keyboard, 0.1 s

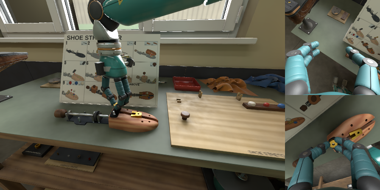R -85 187 305, 0 100 -2, 82 -1 -57, 10, tips 0 -14 144, 12 13 147, -12 13 146. L -395 -7 264, -23 78 58, 93 0 37, 69, tips 0 44 145, 12 -43 147, -12 -43 147. Base. Head -7 28. Camera 253, 0 46 89, 100 0 0

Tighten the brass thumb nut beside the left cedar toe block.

R> d1 e12 x10
